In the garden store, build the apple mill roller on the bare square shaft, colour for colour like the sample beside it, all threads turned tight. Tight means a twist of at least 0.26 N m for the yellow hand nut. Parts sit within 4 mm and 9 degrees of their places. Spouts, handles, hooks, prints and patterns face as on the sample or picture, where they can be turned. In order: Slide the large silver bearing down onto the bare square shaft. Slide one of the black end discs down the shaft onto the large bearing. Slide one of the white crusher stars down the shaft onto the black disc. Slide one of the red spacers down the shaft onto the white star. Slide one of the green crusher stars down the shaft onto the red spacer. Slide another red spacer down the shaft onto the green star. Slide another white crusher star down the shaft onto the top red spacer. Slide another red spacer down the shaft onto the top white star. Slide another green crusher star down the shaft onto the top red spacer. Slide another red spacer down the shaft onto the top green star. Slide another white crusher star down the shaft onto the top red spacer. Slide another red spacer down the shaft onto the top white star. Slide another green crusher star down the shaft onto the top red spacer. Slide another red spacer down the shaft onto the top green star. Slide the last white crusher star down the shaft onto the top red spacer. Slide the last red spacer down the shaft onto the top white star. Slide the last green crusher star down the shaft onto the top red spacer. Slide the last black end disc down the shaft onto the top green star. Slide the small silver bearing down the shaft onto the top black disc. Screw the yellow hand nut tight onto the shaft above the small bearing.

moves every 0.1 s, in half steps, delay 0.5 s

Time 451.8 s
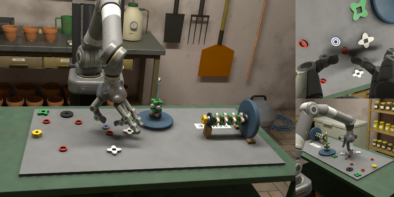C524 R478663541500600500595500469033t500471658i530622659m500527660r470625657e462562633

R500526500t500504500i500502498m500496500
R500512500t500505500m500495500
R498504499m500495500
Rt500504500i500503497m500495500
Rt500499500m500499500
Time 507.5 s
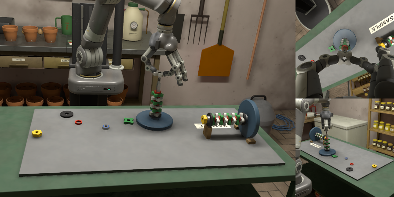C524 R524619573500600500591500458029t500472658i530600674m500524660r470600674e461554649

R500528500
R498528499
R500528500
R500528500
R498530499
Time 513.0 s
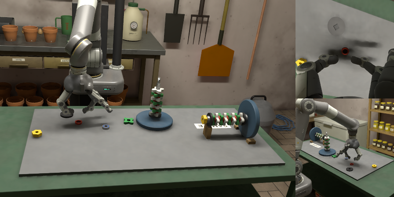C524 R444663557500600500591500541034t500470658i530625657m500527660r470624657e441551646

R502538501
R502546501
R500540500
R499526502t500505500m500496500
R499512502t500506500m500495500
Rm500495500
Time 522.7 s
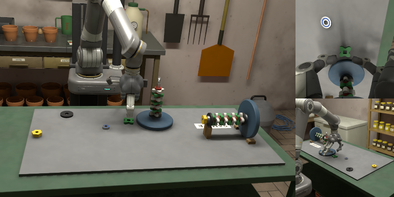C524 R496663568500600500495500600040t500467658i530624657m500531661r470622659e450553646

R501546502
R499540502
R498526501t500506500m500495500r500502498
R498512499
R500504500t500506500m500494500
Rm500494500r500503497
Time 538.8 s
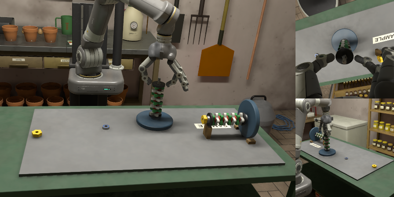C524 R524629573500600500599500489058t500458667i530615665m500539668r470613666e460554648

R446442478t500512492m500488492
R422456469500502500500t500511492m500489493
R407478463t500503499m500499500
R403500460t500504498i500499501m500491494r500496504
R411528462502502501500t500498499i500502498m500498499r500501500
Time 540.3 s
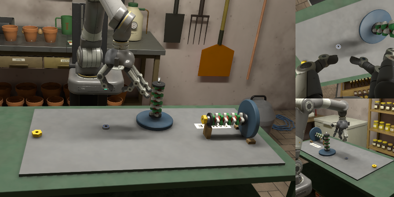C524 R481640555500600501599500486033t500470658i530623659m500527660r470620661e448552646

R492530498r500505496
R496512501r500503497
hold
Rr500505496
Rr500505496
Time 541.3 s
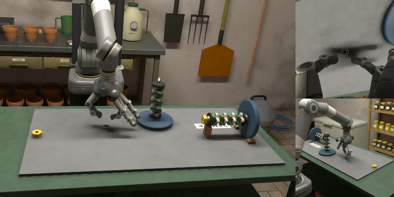C524 R473663552500600500599500485034t500470658i530625657m500528660r470622660e447555639

R500538500
R500524500t500504500m500496500
R500510500t500505500m500495500
R500504500m500495500
Rt500503500m500495500
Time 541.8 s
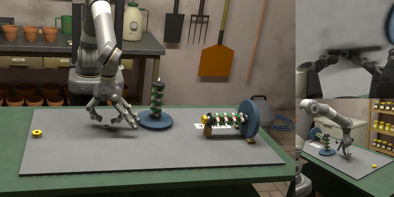C524 R474669552500600500599500485034t500470658i530625657m500528660r470625657e448556637

R500500500t500503500m500495500
Rt500499500m500499500
Rt500500499i500497503m500497498r500497503
R500500500t500501498i500493506m500496497r500493506
R500492500t500503499i500493506m500495498r500493506
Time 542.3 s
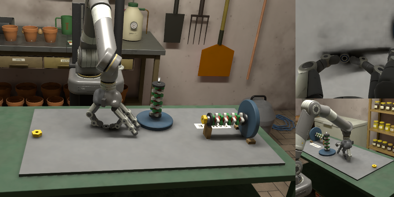C524 R474674552500600500599500485024t500475658i530625657m500522660r470625657e449557635

R500478500i500492506r500493506
R500456500t500503499i500492506r500492506
R502438501t500504499i500492506m500495499r500492506
R503418503i500492505
R507404504499498502500i500492505r500494504
R515398506499496502500i500493504
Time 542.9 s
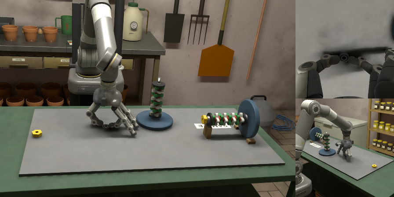C524 R474673552500600500599500485022t500475657i530618662m500520659r470619662e449557635

R522400509502494501500i500493504
R530402511502494501500
R537406515502496501500i500496502r500498501
R548412520502496501500
R558420523500494500500r500498501
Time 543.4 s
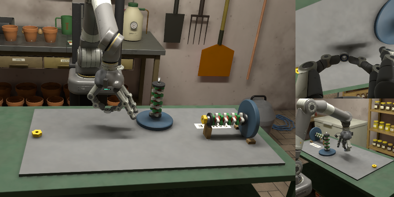C524 R475651553500600499599500486021t500475658i530606671m500520660r470609670e447554642

R569430526500494500500r500498501
R577438531502496501500
R584450533502496501500
R587464536500494500500r500498501
R589486538500494500500
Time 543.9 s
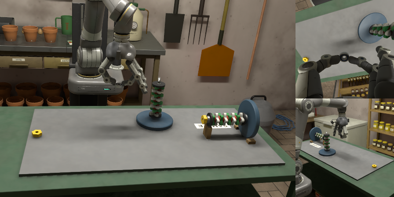C524 R485625557500600500600500491021t500475658i530600674m500520660r470605672e447551648

R587506538e536508498
R575526530502498499500
R556534522501498498500
R530530513
R515520506
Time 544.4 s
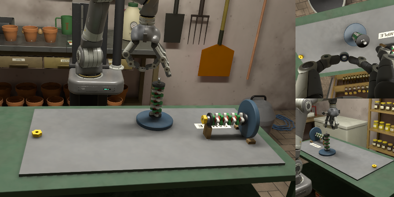C524 R508611566500600499600500496021t500475658i530600674m500520660r470603673e453552648

R508508502
R502502501
hold
hold
Rt500504498m500494497r500498501
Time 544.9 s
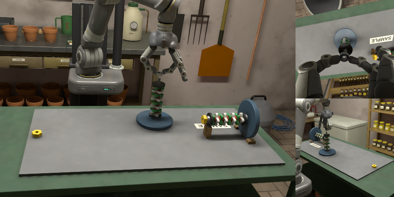C524 R524618572500600500600500498021t500475658i530600674m500520660r470602673e460554648

R498500501t500505498i500498501m500492496r500497501
R497504503i500497501r500497502
R499506504t500506498i500496502m500491496r500496502
R499510502r500496502
R500512500i500498501r500498501
R500510500r500498500
R500510500
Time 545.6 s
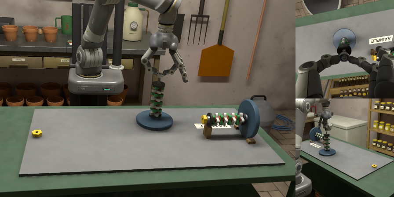C524 R524619573500600500600500498021t500475658i530599674m500520660r470600674e460554648

R500512500
hold
hold
R498500499
hold
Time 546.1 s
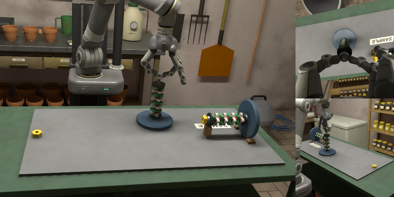C524 R524621573500600500600500498021t500476658i530595676m500520660r470595676e460554648

hold
hold
R500502500t500507496i500502499m500488494r500502500
R500504500t500512493i500505498m500480489r500505498
R500510500t500518490i500504498m500472483r500503499
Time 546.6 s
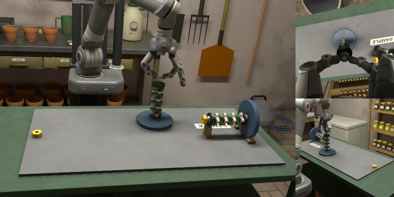C524 R524623573500600500600500498021t500476658i530595676m500520660r470595676e459554648

R500514500i500501500r500499500
R498516499t500519489i500498501r500497501
R498520499i500497501m500472483
R500520500i500497501r500498501
R500520500
R498520499
R500524500
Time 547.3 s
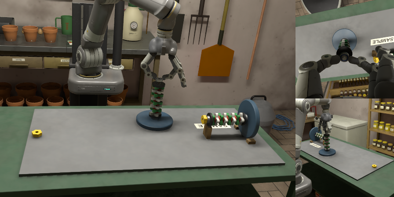C524 R524624573500600500600500498021t500476659i530599675m500520660r470598675e460554648

R500524500
hold
hold
R500510500t500510496m500484493
R500498500t500500501m500499500
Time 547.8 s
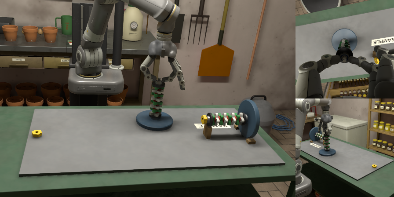C524 R524627573500600499600500498021t500476658i530595676m500521660r470595676e459554648

R500496500t500498500m500501500
R498496499t500497499m500503500
Rt500495499m500505500
R500498500t500495500i500512494m500507500r500512494
Rt500496500i500517491r500520489
Ri500517490r500520488
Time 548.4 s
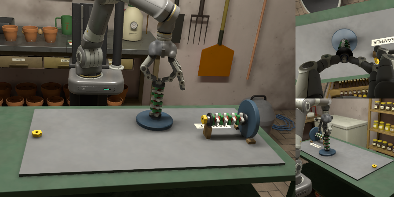C524 R524627573500600500600500498021t500476659i530595676m500520660r470595676e459554648

Rt500500499i500516489m500501500r500516489
R500492500t500496500i500513490m500504500r500511491
R498482499r500507494
R487468494i500504496
R468456489i500503497r500502498
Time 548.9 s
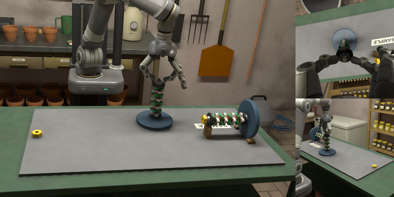C524 R524626573500600500600500498034t500470658i530608669m500527660r470609669e459554648

R442462477i500504496
R418480466500504500500r500501499
R407502461500508500500
R405518460502512501500
R409526463502512501500
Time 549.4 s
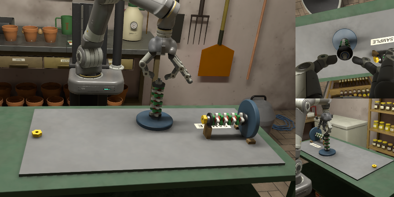C524 R523622573500600500600500498041t500467658i530622660m500531660r470623658e459554648

R409532463499512502500
R409538463499512502500
R411540464500512500500
R413542464500512500500
R413544464499512502500
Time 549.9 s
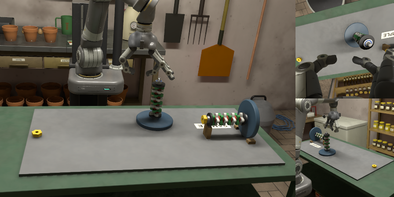C524 R501619564500600500600500492042t500466658i530622660m500532660r470624657e452552649

R413544464498512501500
R413544462498512499500
R413544464500512500500
R413546464499512502500
R413544464499514502500
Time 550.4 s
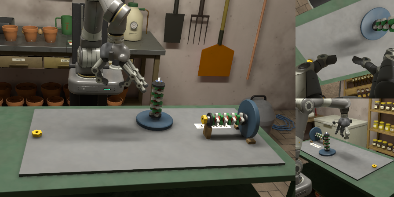C524 R476629554500600501598500481042t500466658i530622660m500532660r470624657e446552647

R414542467498512499500
R413544464498512499500
R413544464499512502500
R415544463500512500500
R414544465498512499500
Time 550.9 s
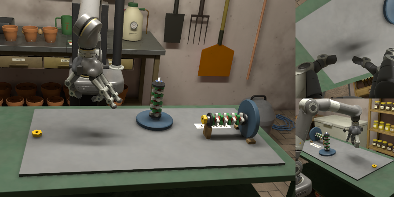C524 R452642543500600500595500470042t500466658i530622660m500532660r470624657e442554640

R420540468498508501500
R433534474498504501500
R452526480e489520474
R470516487
R487506494
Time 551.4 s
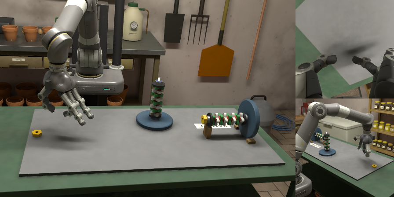C524 R428654533500600501591500458042t500466658i530622660m500532660r470624657e436560628

R494502498500502500500
hold
R500500500
hold
hold
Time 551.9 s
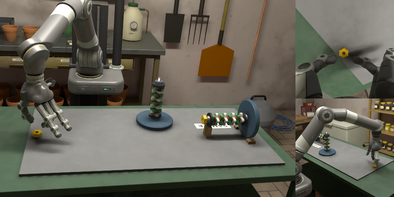C524 R411663527500600500589500455042t500466658i530622660m500532660r470624657e431567620

R502508501
R502520501
R502534501
R502544501500498500500
R502538501
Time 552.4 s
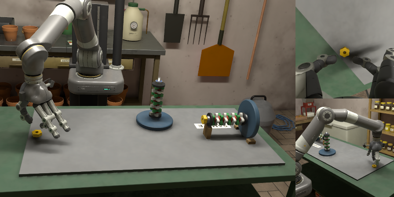C524 R410663527500600500589500454042t500466658i530622660m500532660r470624657e431567619

R500524500t500505500i500503497m500496500
R500510500t500506500m500495500
R500504500m500495500
Rt500504500m500495500
Rm500495500
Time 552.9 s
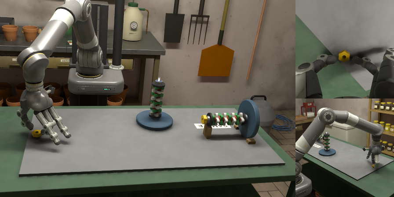C524 R411672527500600500589500455042t500466658i530622660m500532660r470624657e431569617

Rt500498500m500499500
Rt500499499i500503497m500497498r500499501
R499498502t500502498i500499500m500495497r500494505
R499490502t500504498i500495504m500493497r500493506
R504476501i500494505r500492506
R515458506t500505499i500495504m500493498r500492506
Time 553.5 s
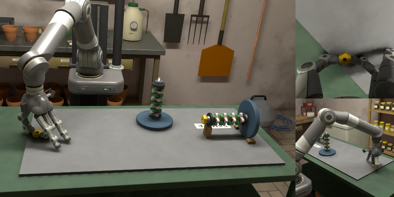C524 R411674527500600500589500455030t500472658i530621661m500525661r470624657e431569617

R530446513499496502500i500496502r500492506
R550440523499484502500i500497502r500492505
R566442530500472500500t500505498i500497502r500492505
R568452530502466501500i500494503r500492505
R566462530502464501500i500496503r500492505
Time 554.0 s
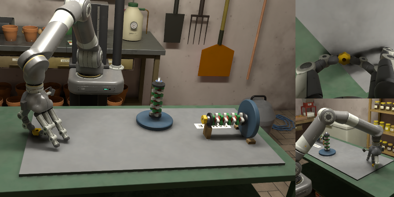C524 R412670527500600500589500455028t500471657i530613667m500523659r470616663e431567619

R564466529502464499500i500496502r500492504
R566466530501462498500i500497501r500493503
R566468530500462500500i500502499r500495502
R566470530502464501500
R566470530502464501500
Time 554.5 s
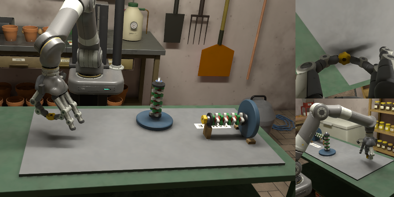C524 R425656533499600499596501472028t500472657i530607671m500523660r470606671e435560628

R564470529502462499500
R566468530501462498500
R567468528500464500500
R566470530500464500500
R566470530500462500500
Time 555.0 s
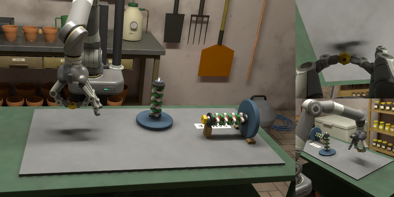C524 R444647541499600499600501508028t500472657i530603673m500523660r470596675e439555638

R564468529502462501500
R566468530502464501500
R566470530502464499500
R564470529501462498500
R566470530500462500500
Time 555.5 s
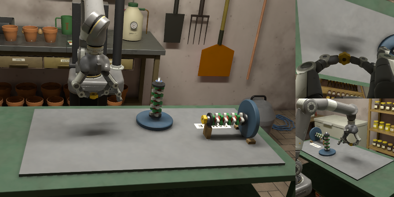C524 R464638550500600499589501546028t500472657i530606672m500523660r470596676e442551646

R566470530500464500500
R567470528500464500500
R567472528500462500500
R569476528502462501500
R571476529502464499500
